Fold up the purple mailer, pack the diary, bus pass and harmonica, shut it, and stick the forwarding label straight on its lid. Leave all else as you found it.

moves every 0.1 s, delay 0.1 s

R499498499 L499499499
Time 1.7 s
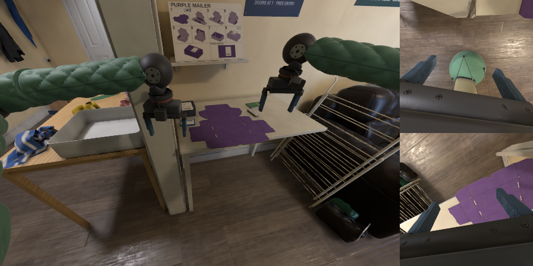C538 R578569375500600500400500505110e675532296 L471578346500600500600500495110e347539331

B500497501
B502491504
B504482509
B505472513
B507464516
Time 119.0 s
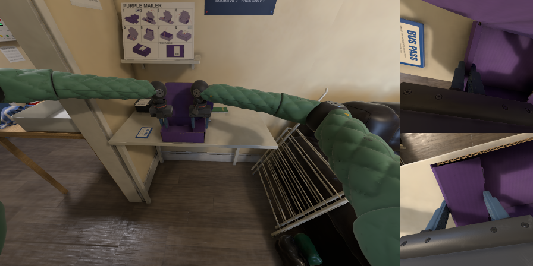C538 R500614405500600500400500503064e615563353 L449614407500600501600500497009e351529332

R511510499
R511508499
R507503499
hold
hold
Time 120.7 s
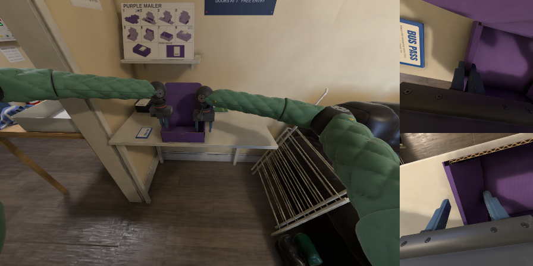C538 R505619405500600500400500503063e619567350 L449614407501600501600499497009e351528332

R501499499500500500460
hold
hold
hold
R500497499
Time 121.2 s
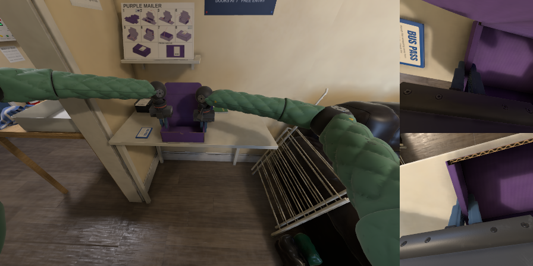C538 R505620405500600500400500503009e619567350 L449614407501600501600499497009e351528332

R499495499
R499495499
hold
R500497499
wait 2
R500501499500500502506
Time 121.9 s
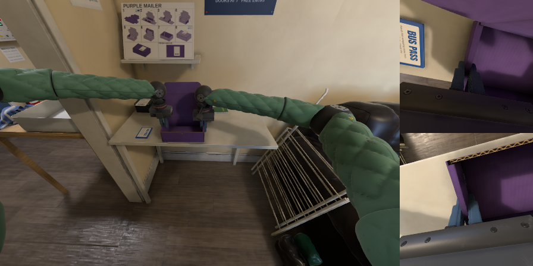C538 R505619405502600500400502503009e619566351 L449614407501600501600499497009e351528332

R500505499
R500507499
R500508499
R500512499
R500515499500500500506
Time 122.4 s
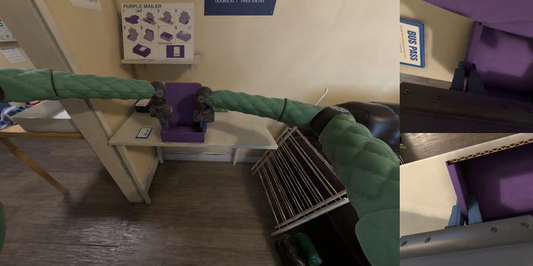C538 R505620405500600500400500503009e619567351 L449615407501600501600499497009e351528332

R500515499500500500506
R501513499500500501506
hold
hold
R500506499500500500521
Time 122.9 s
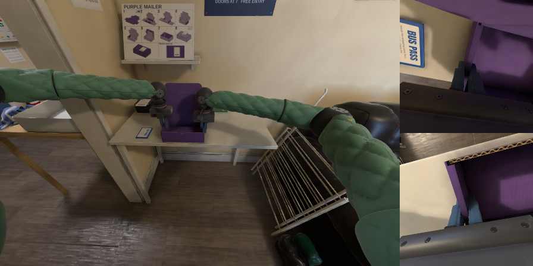C538 R505621406500600500400500503009e619568351 L449615408501600501600499497009e351529333

R500501499
R501493499
R501491498
R501481498
R501467499
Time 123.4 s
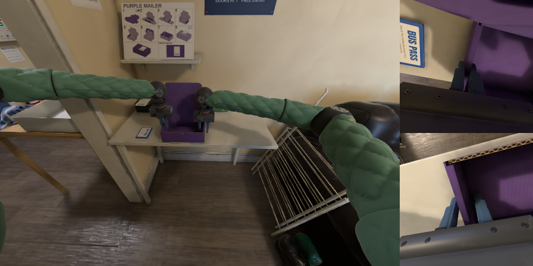C538 R505621405500600500400500503030e619567350 L449614407501600501600499497009e351528332

R501460499
R502463499
R508478499
R515494499
R513505499
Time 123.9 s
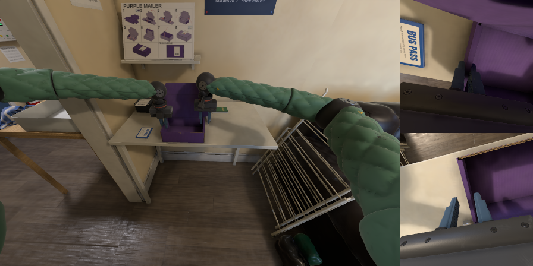C538 R507604405500600501400500503030e620559350 L449614407501600501600499497009e351528332

R505509499
R501511499
R500510499
R501511499
R501515499
